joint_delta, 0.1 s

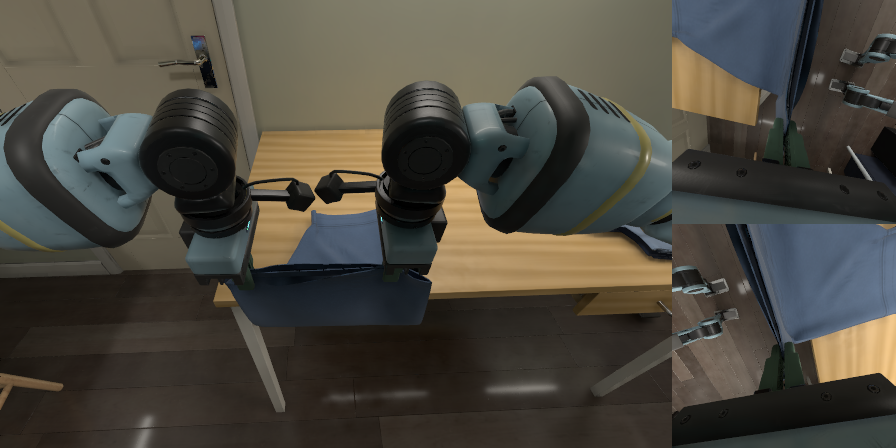R joints 119 26 -80 108 88 -98 -9, 470 -75 955, 9 0 -100, 100 1 9, 4. L joints 116 34 -78 114 88 -100 -9, 458 121 952, 8 1 -100, -100 -2 -8, 4. Torso joints 378. Base. Head 0 43. Camera 208 0 1285, 73 0 -68, 0 -100 0

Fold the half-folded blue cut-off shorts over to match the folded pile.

R500499500496501500498496 L500500500497501500497496 B502500500
